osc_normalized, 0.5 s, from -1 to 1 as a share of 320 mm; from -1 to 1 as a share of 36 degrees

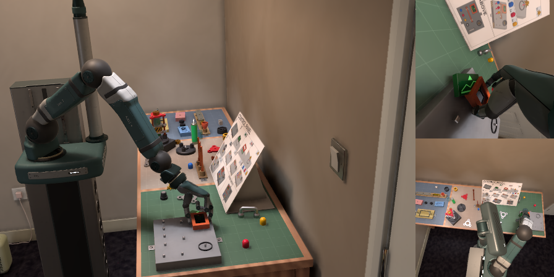R 361 530 50, 43 2 -90, -1 100 1, 33, tips 13 14 124, 15 78 125, 6 45 63. Base. Camera 1698 403 867, -92 11 -36, 14 99 -4

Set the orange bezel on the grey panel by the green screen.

[0.000, 0.000, -0.076, 0.000, 0.000, 0.000, 0.64, 0.000, 0.000, 0.000, 0.000, 0.000, 0.000, 0.000, 0.000, 0.000, -0.001, 0.000, 0.001]
